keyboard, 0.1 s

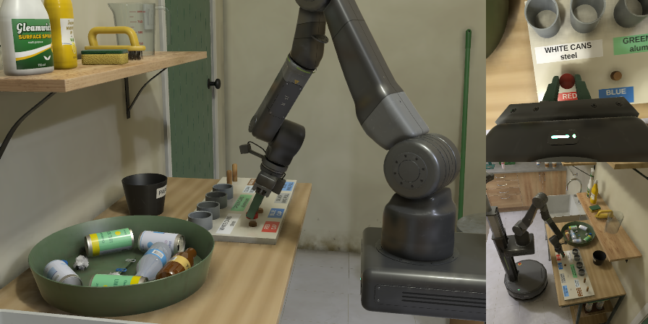R 21 480 1386, -40 91 8, 21 0 98, 30. Base. Camera 538, 0 24 97, 100 1 0

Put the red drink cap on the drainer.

> d1 f1 x3
